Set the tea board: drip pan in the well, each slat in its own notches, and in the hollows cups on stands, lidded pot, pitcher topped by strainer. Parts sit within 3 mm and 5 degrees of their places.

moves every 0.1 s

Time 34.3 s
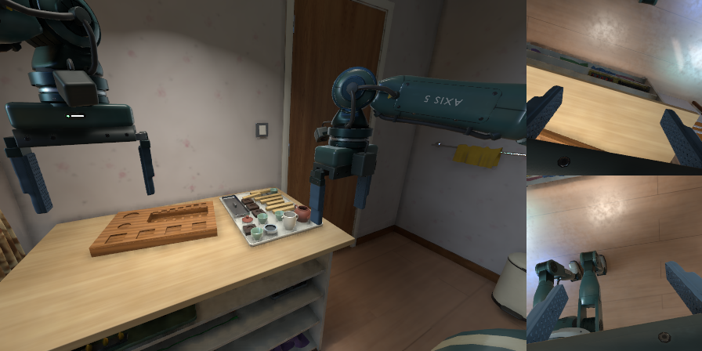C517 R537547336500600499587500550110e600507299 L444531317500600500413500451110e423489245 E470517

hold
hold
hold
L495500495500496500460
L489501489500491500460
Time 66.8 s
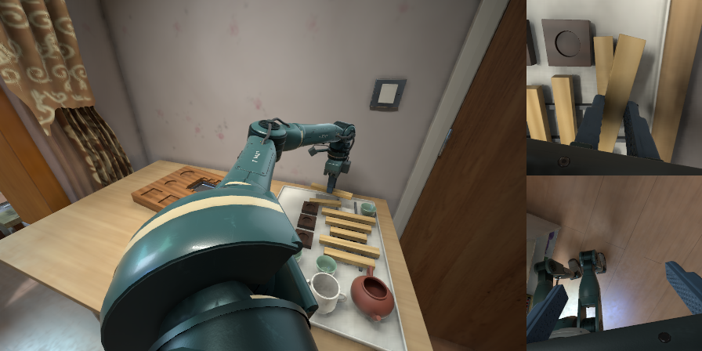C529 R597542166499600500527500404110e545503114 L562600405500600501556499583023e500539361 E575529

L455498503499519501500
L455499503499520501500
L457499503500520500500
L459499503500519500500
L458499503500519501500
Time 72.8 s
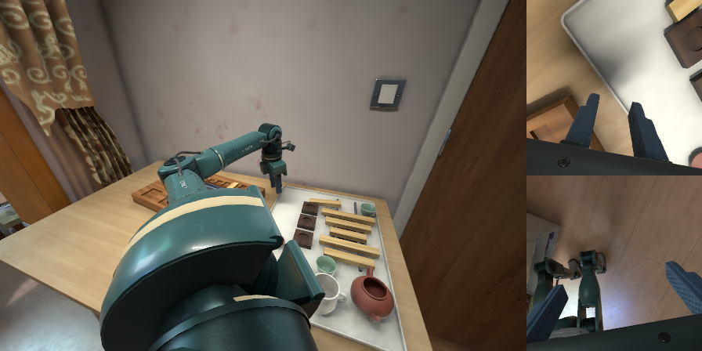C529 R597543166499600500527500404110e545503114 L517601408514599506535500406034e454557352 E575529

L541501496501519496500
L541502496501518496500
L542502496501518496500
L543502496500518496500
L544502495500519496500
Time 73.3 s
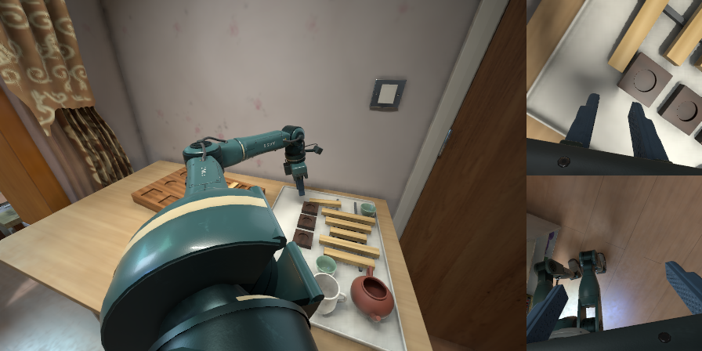C529 R597543166499600500527500404110e545503114 L539602405522598500501500400034e466550358 E575529

L545503494500518496500
L546504494500517496500
L543505495500516496500
L534507497500512497500
L523506498500508498500
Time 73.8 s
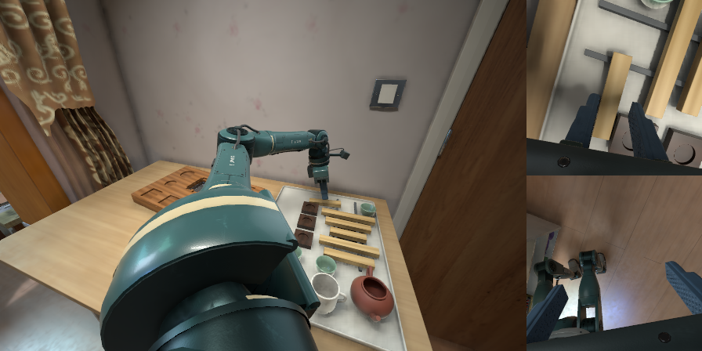C529 R597543166499600500527500404110e545503114 L561605402526596493473500404034e484543362 E575529

L511503499
hold
L500500500
hold
L499498499500500501500
L496494499500501503500
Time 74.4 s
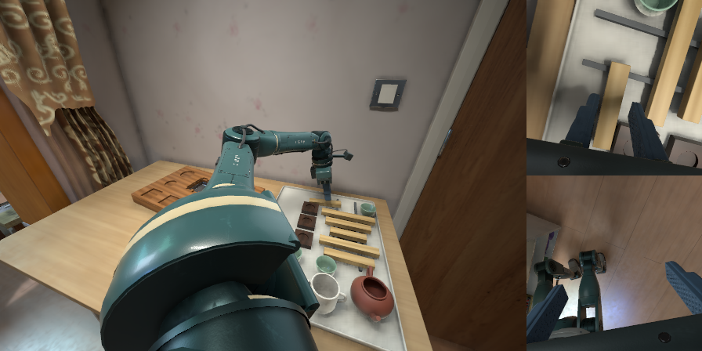C529 R597543166499600500527500404110e545503114 L562605402526596492471500404034e487542362 E575529

L492492498502501506500
L489494497503502511500
L487497496504502513500
L487499496504502514500
L488499497504502513500
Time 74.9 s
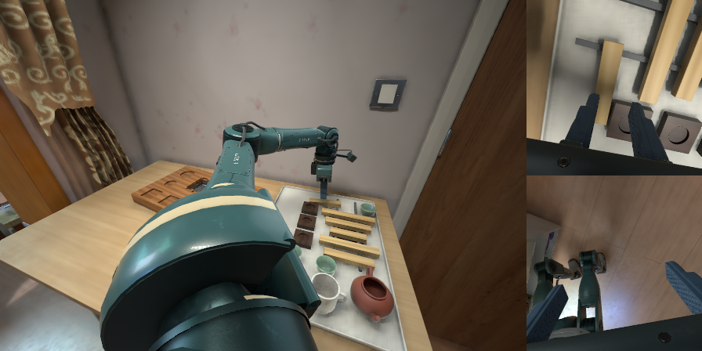C529 R597543166499600500527500404110e545503114 L557602400510599497469500405034e488541362 E575529

L491499497503502510500
L493500497502502507500
L496500499501501503500
hold
hold
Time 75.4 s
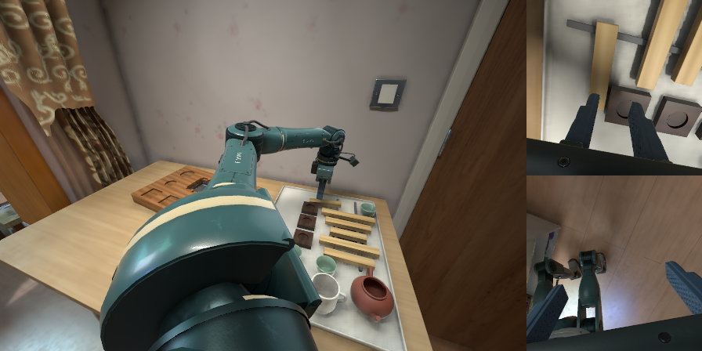C529 R597543166499600500527500404110e545503114 L553602399497600501466500406034e489540362 E575529

L509499492499500497500
L518497483498500493500
L526497476496500489500
L529498473495499486500
L527499475496500488500
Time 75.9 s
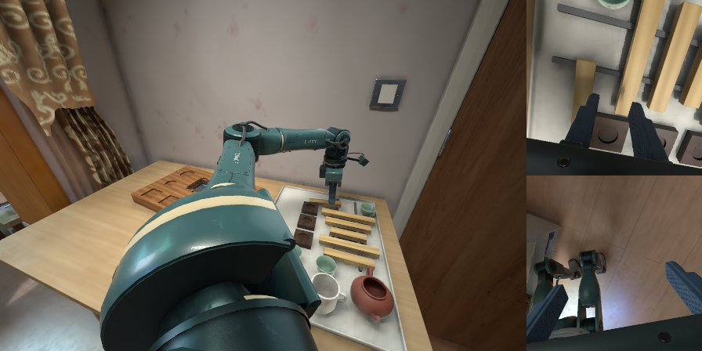C529 R597543166499600500527500404110e545503114 L563601390512599496467500406034e488541362 E575529

L521499481498500491500
L512499489499500495500
hold
hold
hold
hold
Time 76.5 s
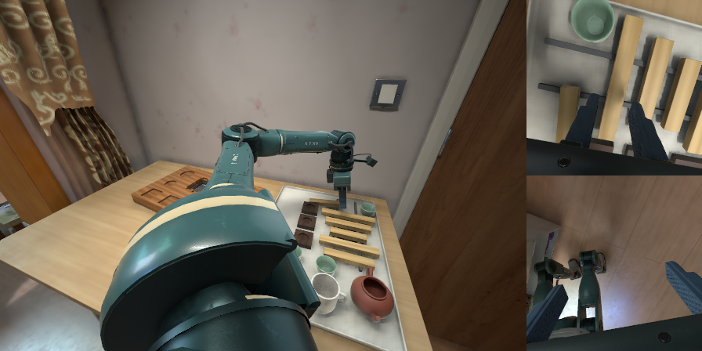C529 R597543166499600500527500404110e545503114 L569601385520598494466501406034e487541362 E575529

L496501510499499499500
L492503520498498498500
L489507530498497497500
L488509533498497496500
L489509530498497496500
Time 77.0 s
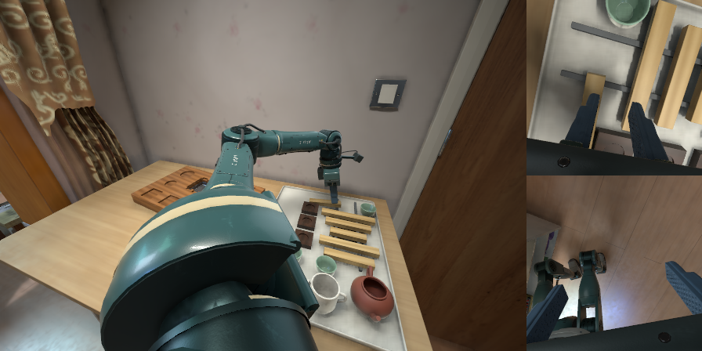C529 R597543166499600500527500404110e545503114 L565603396524597491470499405034e487542362 E575529

L491506522
L496503512500499499500
hold
hold
hold
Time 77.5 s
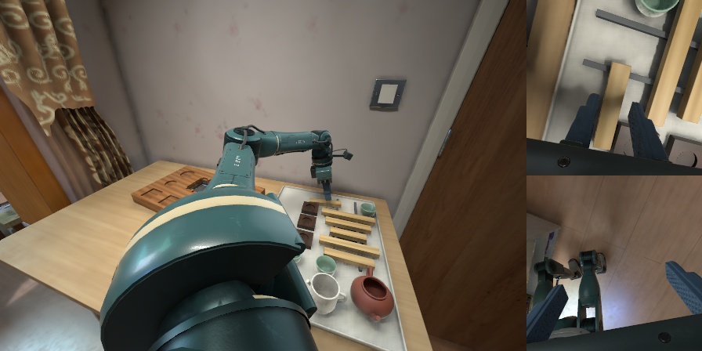C529 R597543166499600500527500404110e545503114 L562605402527596491472499404034e488543362 E575529

L500509500501500499500
L500518500502500498500
L500519500
L500513500
L500507500
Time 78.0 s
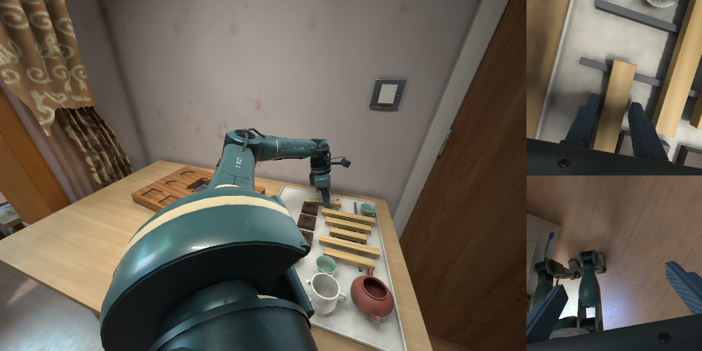C529 R597543166499600500527500404110e545503114 L563612402528596492472501404034e488544362 E575529

hold
hold
L500500500500500500479
hold
hold
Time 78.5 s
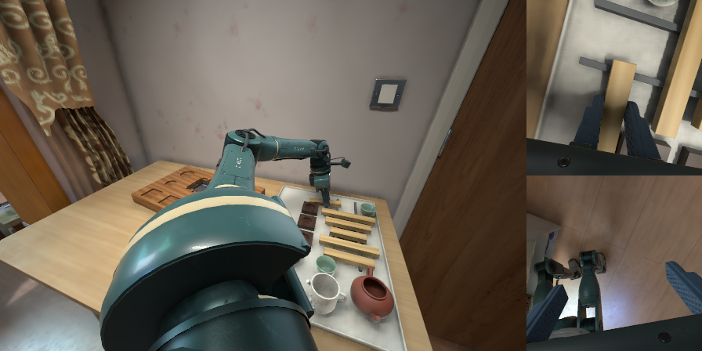C529 R597543166499600500527500404110e545503114 L563613402528596492472501404024e488544362 E575529

hold
L500498500
L500491500
L498484500
L490482502500498500500
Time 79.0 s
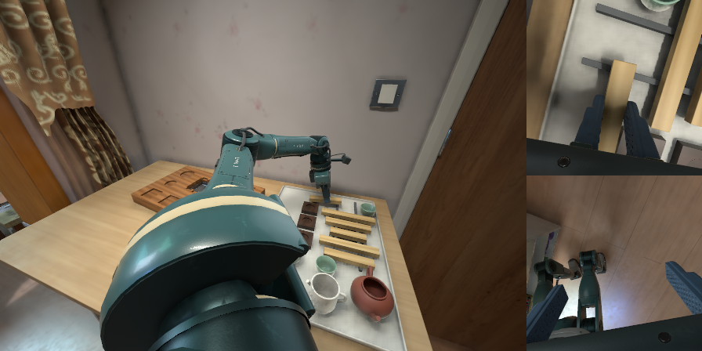C529 R597543166499600500527500404110e545503114 L562609402528596493472501404023e487544362 E575529

L478484504500495500500
L465487507499490500500
L454490509499486501500
L449493510500485501500e459514489
L448494511500484501500e461518487
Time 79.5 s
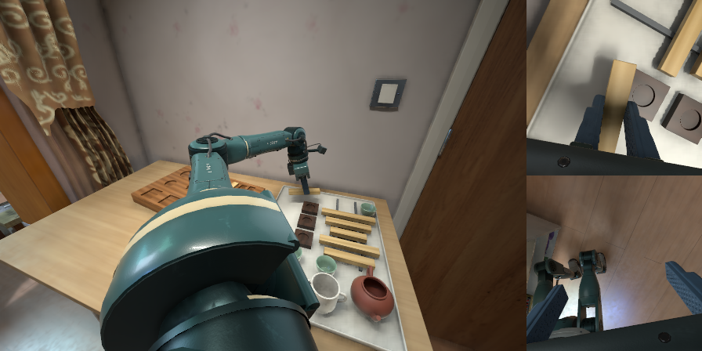C529 R597542166499600500527500404110e545503114 L540602407529596499494501400023e469547359 E575529

L448495511500483501500e465520486
L448495511500482501500e468517485
L448496511500482501500
L448497511499482501500
L450497511499482500500
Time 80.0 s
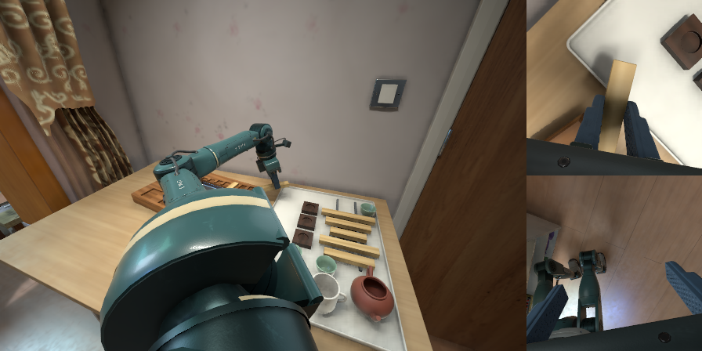C529 R597543166499600500527500404110e545503114 L512599413527596508527500404023e452556351 E575529

L449497511500481500500e479510485
L450498511500481501500
L450498511500482501500
L449498511500482501500
L448499511500482501500e488504489
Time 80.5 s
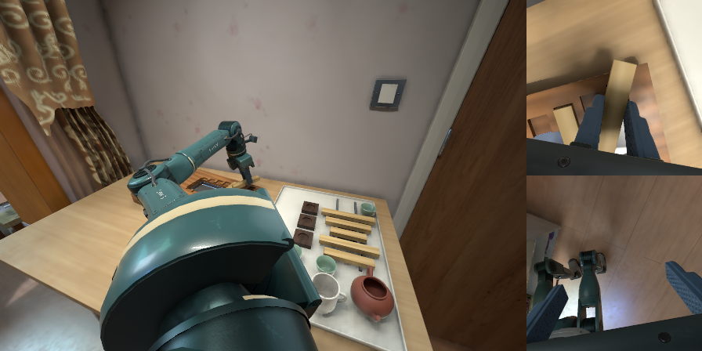C529 R597542166499600500527500404110e545503114 L484598420522596516559500419023e442558343 E575529

L447500511500482501500e491504492
L447500511500482501500e491501491
L447500510500482501500e493498495
L446501511500483501500e495496496
L449503510500485500500e498497499
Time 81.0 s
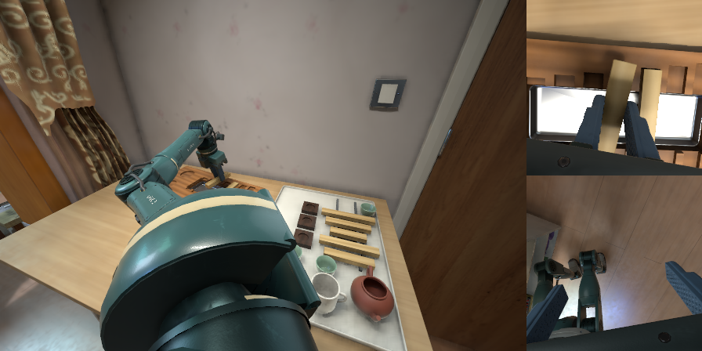C529 R597543166499600500527500404110e545503114 L456598426515596522581500442023e438559340 E575529

L453505510500487500500
L464508507500490501500
L478510505500494501500
L490507503
hold
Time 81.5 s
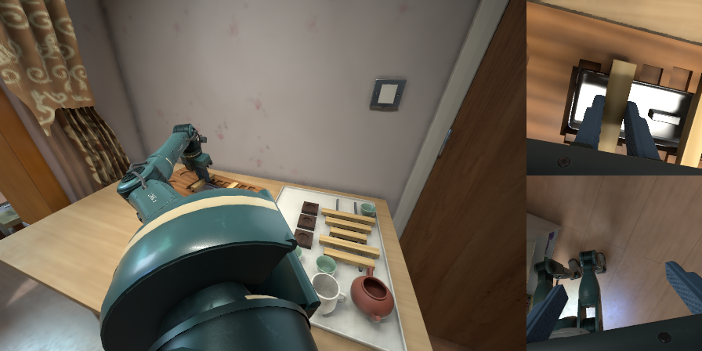C529 R597543166499600500527500404110e545503113 L442602428512597523588500453023e438558341 E575529

hold
hold
L500502499
L500504499
L501506500
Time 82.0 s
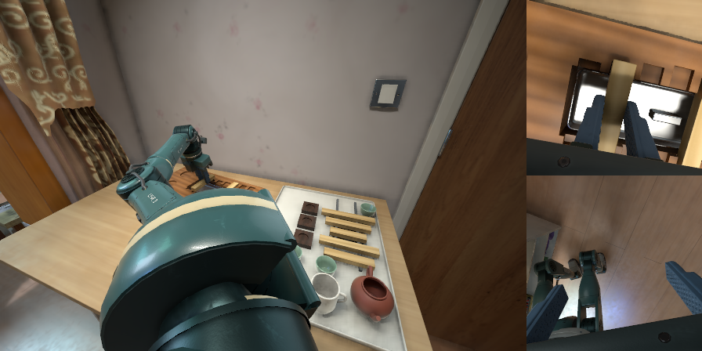C529 R597543166499600500527500404110e545503114 L442603428512597523588500453023e438558340 E575529

L501507500
L499505499
L498502497
L499501498499500501500
L500502500497499502500
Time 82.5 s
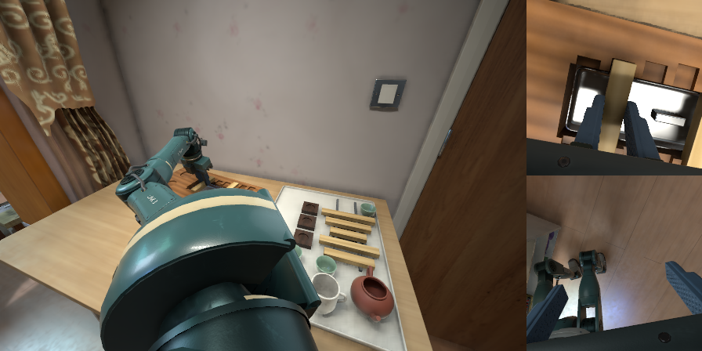C529 R597543166499600500527500404110e545503114 L442605428512597523588501453023e438559340 E575529

L500504500496499502500
L501504501497500501500
hold
hold
hold
L500500500500500500510
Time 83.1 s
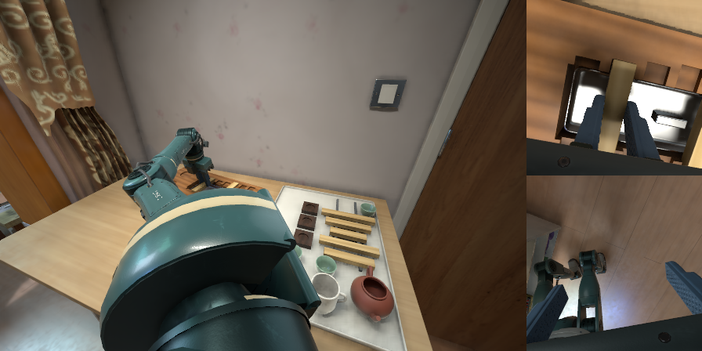C529 R597543166499600500527500404110e545503114 L442607428510598519588500453023e440558342 E575529

L500500500500500500505
hold
hold
L500496500
L500489500
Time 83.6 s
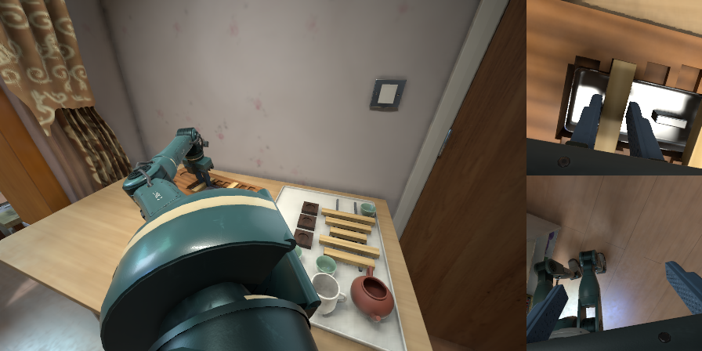C529 R597543166499600500527500404110e545503114 L442606428510598519588500453028e440558342 E575529

L507485497500502501506
L519487492499505501500
L532491486499508501500e493506493
L543494481499511500500
L550496479498513501500
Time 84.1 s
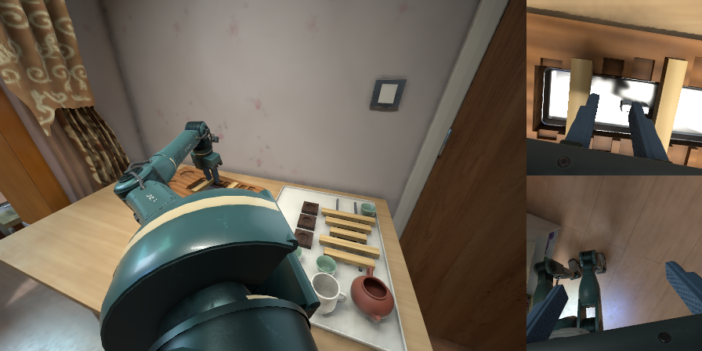C529 R597543166499600500527500404110e545503114 L454600422510598517582501443034e437558339 E575529

L553497478497515501500
L554498477497516501500e503503502
L553499477498516501500e505504504
L553499477498517501500e507499507
L553499477498517501500e510497510
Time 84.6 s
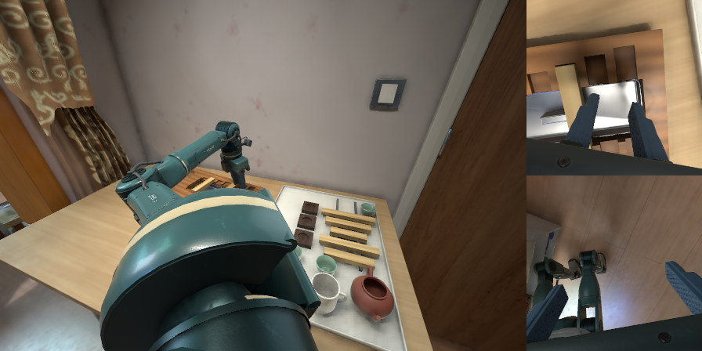C529 R597542166499600500527500404110e545503114 L482599410511599511563501422034e438558340 E575529

L553500477498517502500e513497512
L552500477498518502500e516496514
L552500477498518502500e519494516
L551500478499518502500
L551501478499518502500
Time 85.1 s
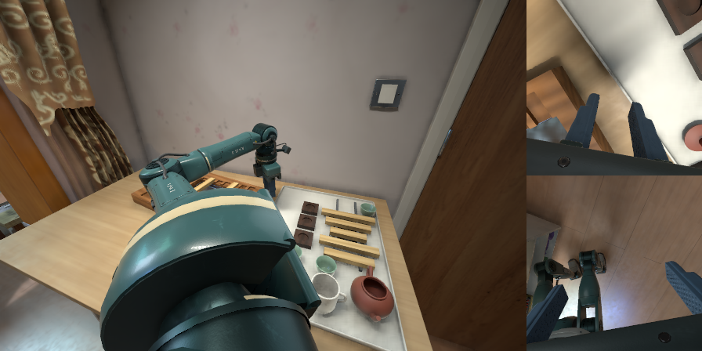C529 R597543166499600500527500404110e545503114 L510599398509599505534501406034e447556348 E575529

L552501478499518502500
L552501478499517502500
L551501478499517502500
L552502478499517502500
L552502479500517502500
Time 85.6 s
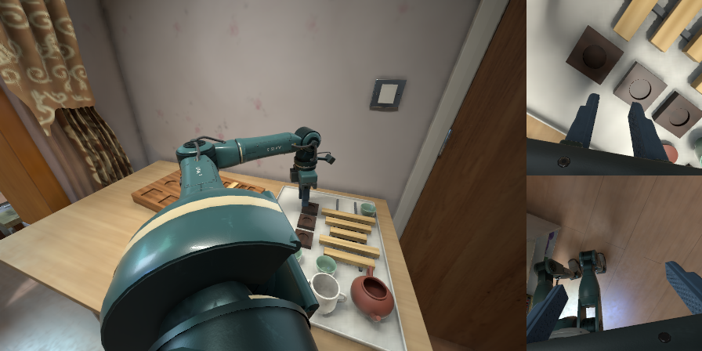C529 R597543166499600500527500404110e545503114 L538600385505600501502500400034e465548358 E575529

L550502479500516502500
L550503479500515502500
L551504479500514502500
L550505480501514501500e549488502
L542506483501511501500
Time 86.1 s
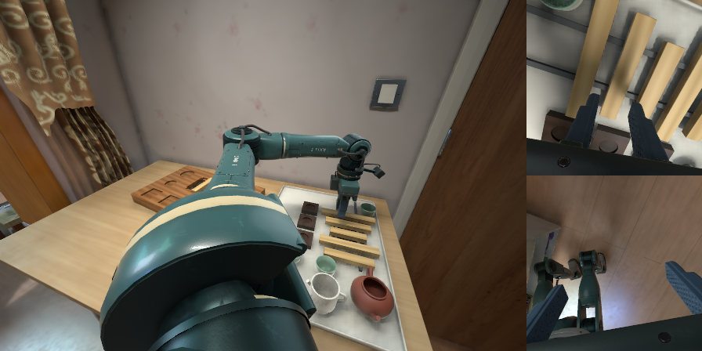C529 R597543166499600500527500404110e545503114 L566602374501600500474500403034e490542362 E575529

L532507487501508501500
L518508492500505500500
L508504497
hold
hold
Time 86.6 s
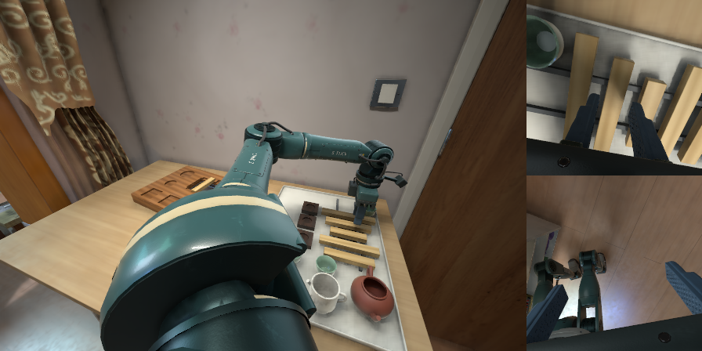C529 R597542166499600500527500404110e545503114 L575605370500600500466500406034e500540361 E575529

hold
L500509500
L499517500
L499518500
L500513500
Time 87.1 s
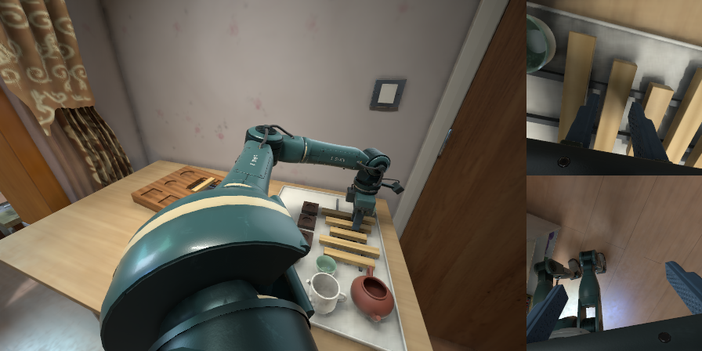C529 R597542166499600500527500404110e545503114 L575610370500600500466500406034e500542361 E575529

L500507500
hold
hold
L500500500500500500479
hold
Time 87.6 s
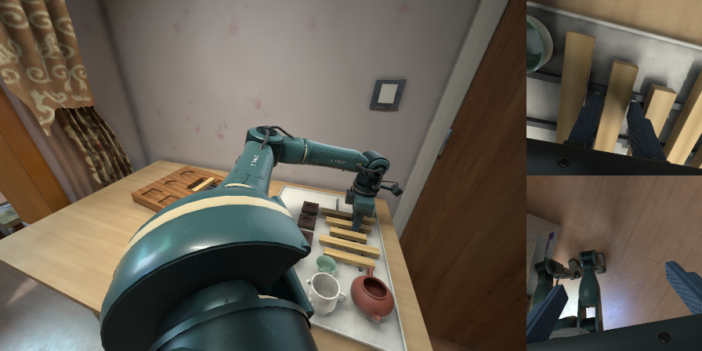C529 R597542166499600500527500404110e545503114 L575612370500600500466501406031e501542361 E575529

hold
hold
L500498500
L500492500
L499485501
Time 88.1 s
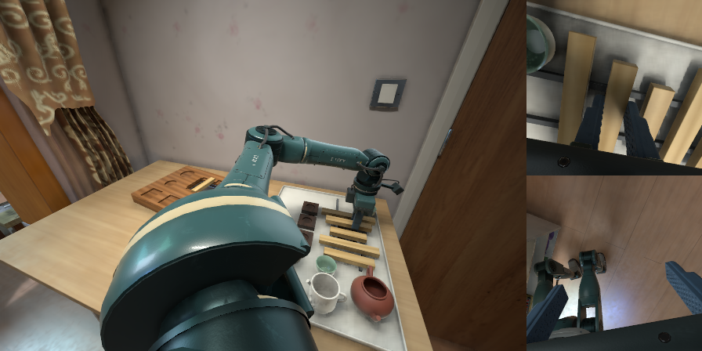C529 R597542166499600500527500404110e545503114 L575610370500600500466501406023e500542361 E575529

L489484505500497500500
L477486510500493500500
L463489515500489501500
L454490520500486501500
L451492522500484501500
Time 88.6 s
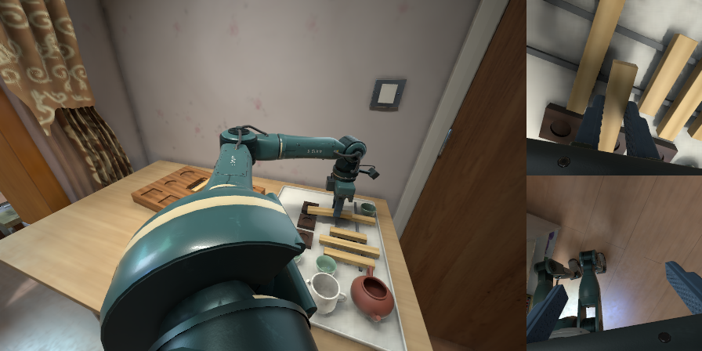C529 R597542166499600500527500404110e545503114 L560603376500600501481501402023e486543362 E575529

L449493522500482501500
L450494522500482501500
L449495522500482501500
L451496521500482501500
L450496521500480501500e468515487
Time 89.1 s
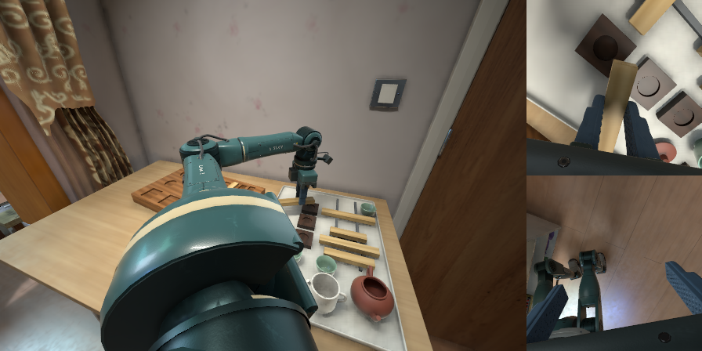C529 R597542166499600500527500404110e545503114 L533600388499600500514501401023e464548357 E575529

L451496522500480501500e473515488
L453497521499481501500
L451497521500481501500
L452497521500481501500
L452498521500482501500
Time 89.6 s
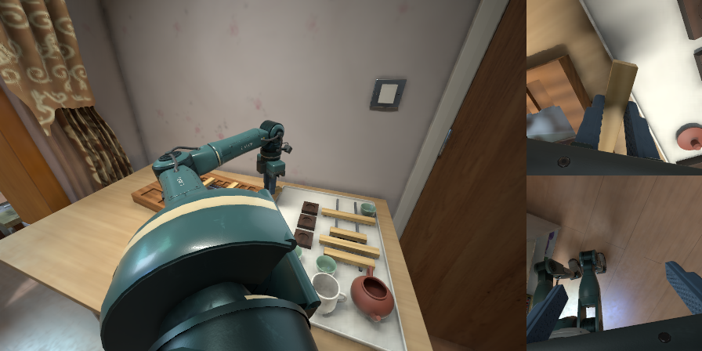C529 R597543166499600500527500404110e545503114 L504598401498600499552500414023e452554351 E575529

L450499522500481501500e486507490
L450499522500481501500
L449499522500481501500
L449500522500482501500
L449501523500483501500e499501499
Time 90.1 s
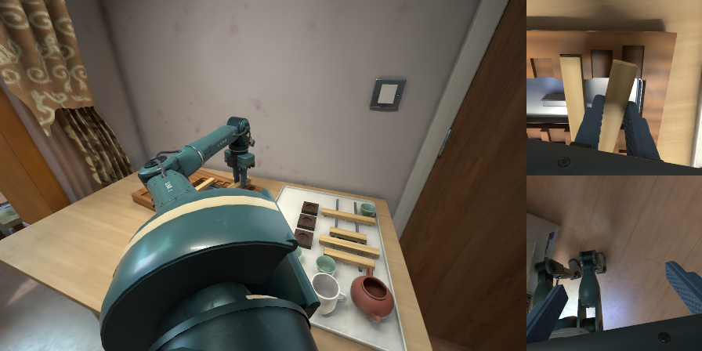C529 R597543166499600500527500404110e545503114 L477598413498600497578500437023e446555347 E575529

L451503522500484500500
L456505520501487500500
L468509515501491501500
L481511509500495501500
L493508505500498501500
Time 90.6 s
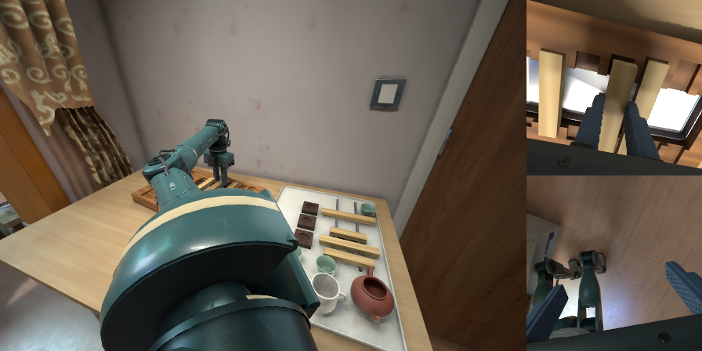C529 R597543166499600500527500404110e545503114 L459602421498600496588500453023e448554349 E575529

hold
hold
hold
L500502500
L500505499
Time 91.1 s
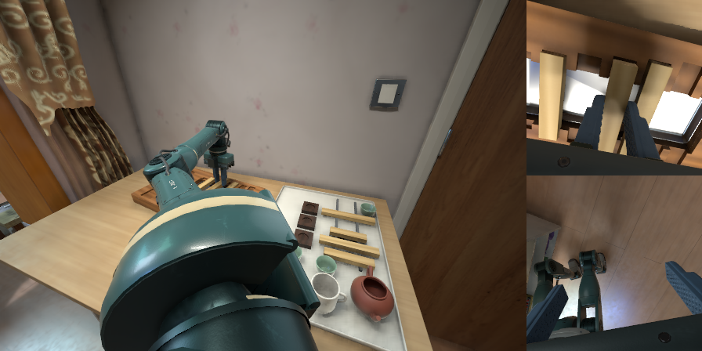C529 R597543166499600500527500404110e545503114 L459603421498600497588500453023e448554349 E575529

L501507499
L501507500
L501504502
L501502502501500499500
L501501501502500499500
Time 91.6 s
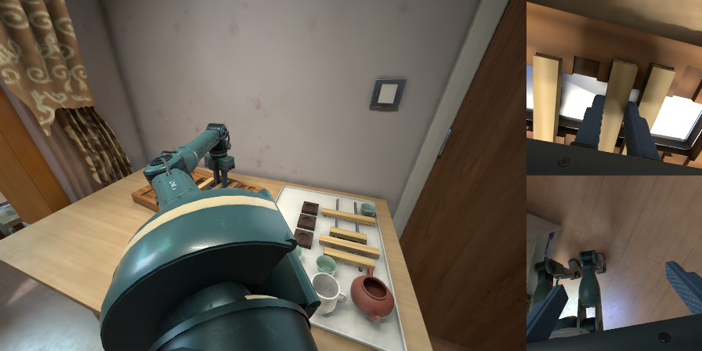C529 R597543166499600500527500404110e545503114 L460605422499600498588500453023e448555349 E575529

L501502501502500499500
L500503500502500499500
L500504500502500499500
L500503500
L500501500501500500500
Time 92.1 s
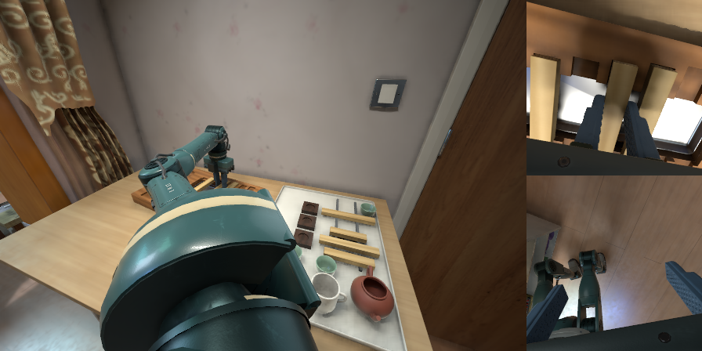C529 R597543166499600500527500404110e545503114 L460607422500600501588500453023e446556347 E575529

hold
hold
L500500500500500499510
L500500500500500499505
hold
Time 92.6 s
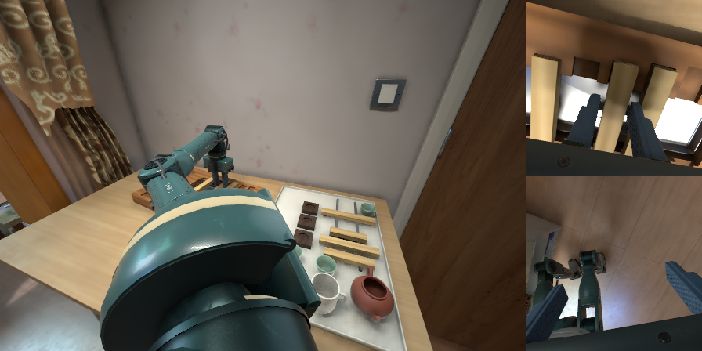C529 R597543166499600500527500404110e545503114 L460607422500600501588500453028e446556347 E575529

L501500499500500500500
L500499500
L499493500
L502486499500499500506
L513486496500496500500e500501500
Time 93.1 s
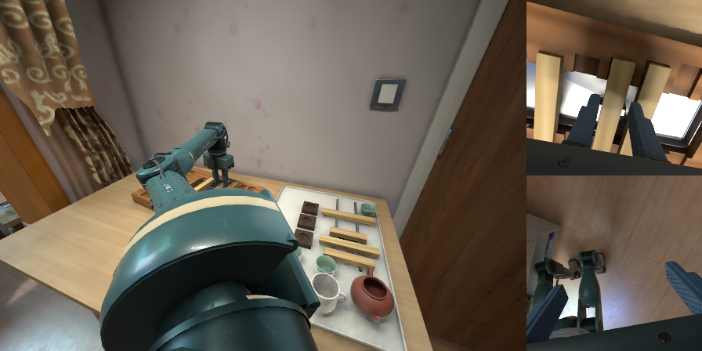C529 R597543166499600500527500404110e545503114 L461603421500600501589500454034e445555347 E575529

L525490492500491500500
L535493489500486500500
L541495486500482500500
L544497485500481500500e504503502
L543498485500481500500e507505504
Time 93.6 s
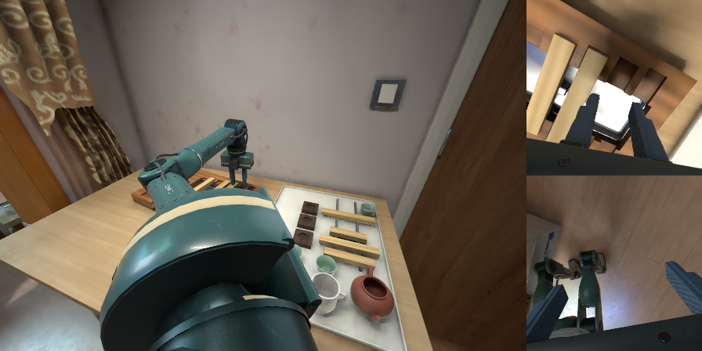C529 R597542166499600500527500404110e545503114 L478600415500600502597501478034e446556347 E575529

L541499486499481499500
L539499487499480499500
L538500487500480500500
L538500488500481500500
L537500487500481499500
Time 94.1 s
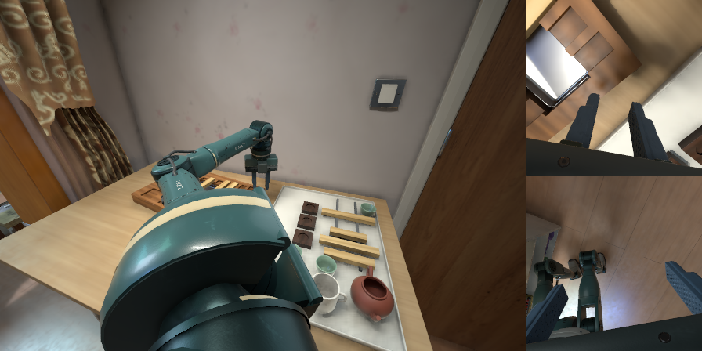C529 R597543166499600500527500404110e545503114 L499600408499600501599501513034e451556350 E575529

L536499488500481499500
L536500488500480500500e516497509
L536500488499480500500
L537500488500481499500
L536501488500481499500
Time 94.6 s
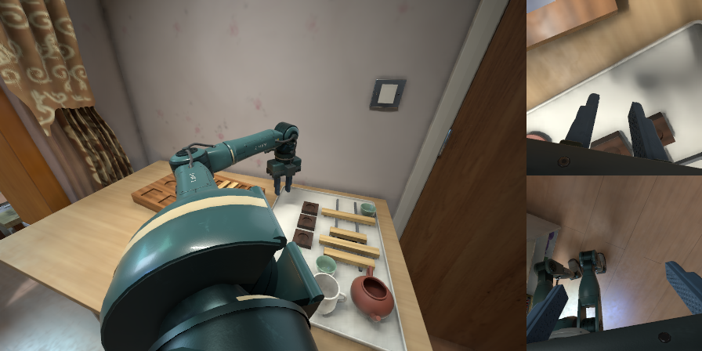C529 R597543166499600500527500404110e545503114 L521600400500600501586500551034e459553355 E575529

L537501488500481499500
L537501488500481500500
L538501487500480500500
L538502487500481500500
L540502486500481499500
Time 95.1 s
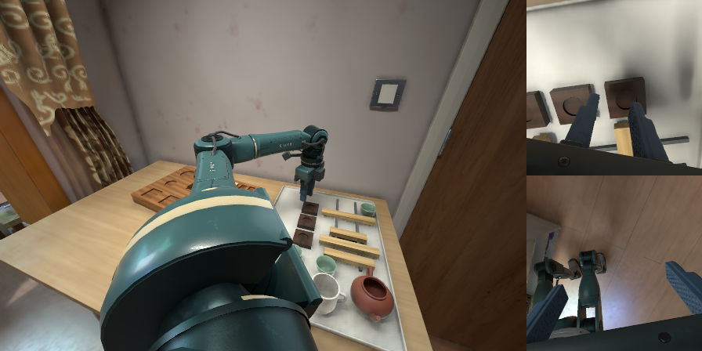C529 R597543166499600500527500404110e545503114 L542601393499600501563500578034e472546360 E575529

L542502487500481499500
L543504487500481500500
L542505486500482500500
L534507488500486499500
L524508492500490499500
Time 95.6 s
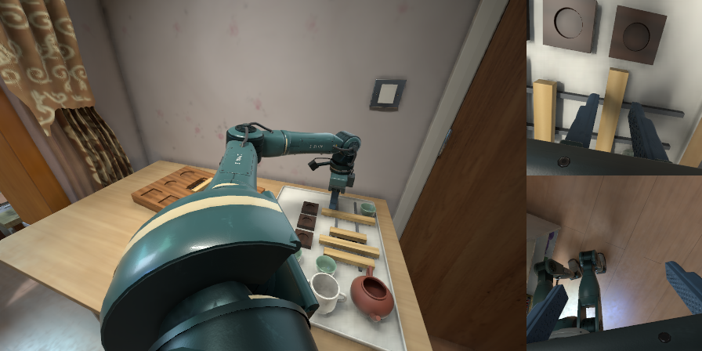C529 R597543166499600500527500404110e545503114 L562604386500600501536499593034e490541362 E575529

L512506496e511495499
hold
hold
L500500500500500500500
L500502500
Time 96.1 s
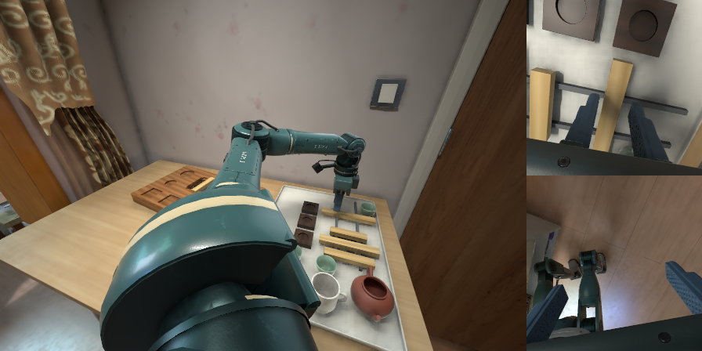C529 R597542166499600500527500404110e545503114 L564604386500600501534499594034e493540362 E575529

L501509500
L501516500
L501517500
L500513500
L500507500
